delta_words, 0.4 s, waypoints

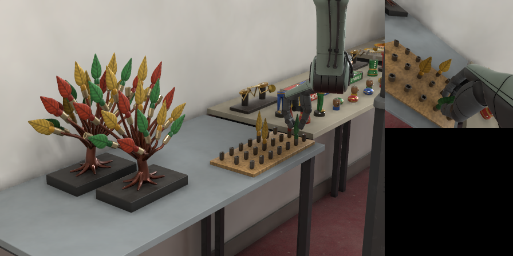R 342 688 2025, 0 100 0, -77 0 64, 13, tips 20 39 149, 31 71 150, 8 72 150, -13 48 80. Camera 780, 0 33 94, 100 1 0

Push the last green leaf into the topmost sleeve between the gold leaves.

R down 7 tipaway 0 close 13t500507500i500492500m500492500r500500500
